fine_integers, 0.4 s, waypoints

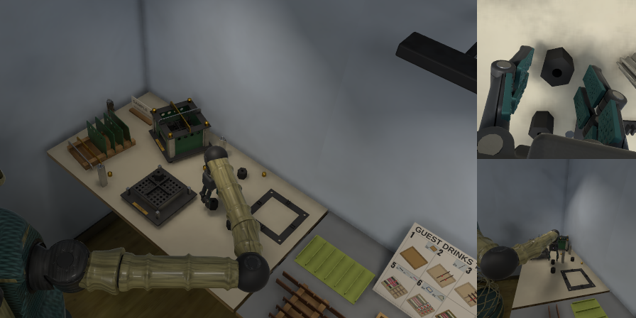R 539 -634 839, 0 0 -100, 56 -83 0, 60. Base. Camera -675 -595 2332, 69 -7 -72, -2 -100 8
53869,-63443,83875,-29989,-9234,54,5967,0,0,0

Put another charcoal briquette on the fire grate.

53877,-63735,81760,-29997,-9224,-24,5969,-5,-1,-4
